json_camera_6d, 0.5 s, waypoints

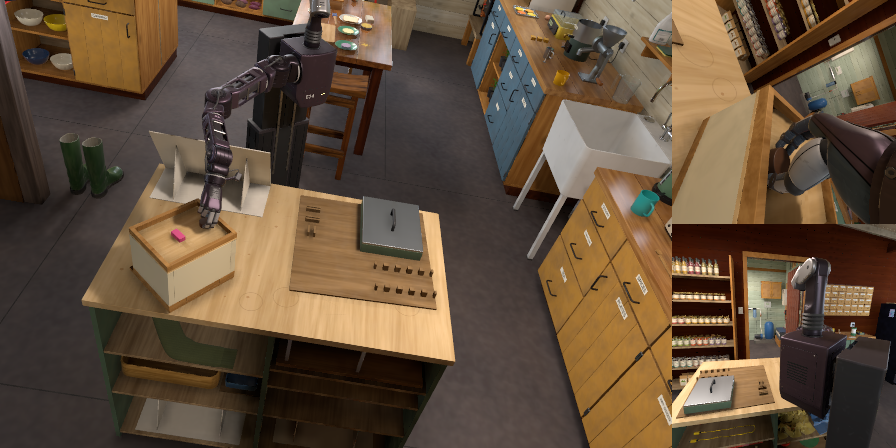R -397 -8 1634, -47 75 48, 28 64 -72, 31, tips 12 16 105, 21 59 105, 4 61 105, -9 36 47, -19 35 42. Base. Camera 1327, 17 -74 -65
{"arm": {"position": [-0.397, -0.008, 1.634], "rotation": [0.838, 0.200, 0.508, 0.283, 0.636, -0.718], "gripper": 0.031, "thumb": [0.012, 0.016, 0.105], "index": [0.021, 0.059, 0.105], "middle": [0.004, 0.061, 0.105], "ring": [-0.009, 0.036, 0.047], "little": [-0.019, 0.035, 0.042]}, "base": [0.000, 0.000, 0.000]}

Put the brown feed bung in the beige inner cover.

{"arm": {"position": [-0.398, -0.007, 1.635], "rotation": [0.834, 0.203, 0.513, 0.283, 0.641, -0.714], "gripper": 0.049, "thumb": [0.012, 0.008, 0.105], "index": [0.021, 0.069, 0.105], "middle": [0.004, 0.070, 0.105], "ring": [-0.009, 0.034, 0.051], "little": [-0.018, 0.034, 0.046]}, "base": [0.000, 0.000, 0.000]}
